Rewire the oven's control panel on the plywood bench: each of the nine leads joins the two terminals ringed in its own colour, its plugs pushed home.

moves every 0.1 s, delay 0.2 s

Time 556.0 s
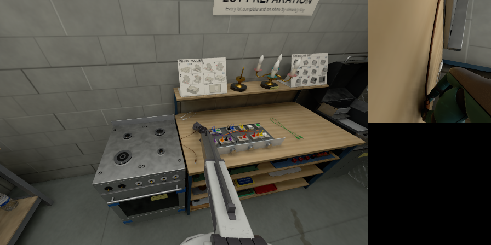C538 R540708491541556572415496552000t512537622i516564623m507536586r492531578l482532570e543671419

Rt503507499i500497499
Rt503502499i499505501
Rt503508497i500499500m500499499r500500499l501500500
Rt504514494i501492498m500498496r500499496l501499496
Rt505519491i502485496l502499496
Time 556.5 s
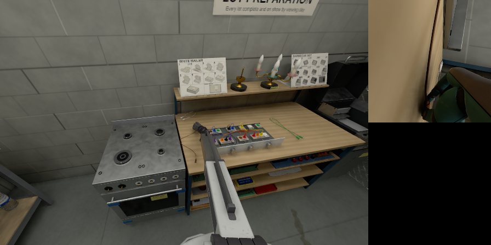C538 R540708491541556572415496552000t512538623i515565622m506537587r492531578l482532570e543671419

Rt504518492m500498496r500499496
R500500500t504516493m500498496r500499496l502500496
R500498500m500498496r500499496l501499496
R500496501t503513495i502490498m500498496r500499496
R500494501t502508497i501495499m500498496r500499496l501499496
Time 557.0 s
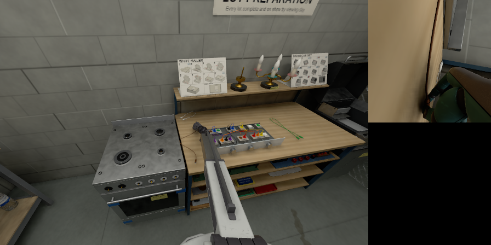C538 R540708491541556572415496552000t514541621i516563622m506536583r492530573l483531564e543670419

R500492500t501506498i500497499m500499496r500499496
R501491500i500496499m500499496r500499496
R501494500m500499496r500499496l500501499
Rm500499496r500500497l500501499
Rt501505498m500499496
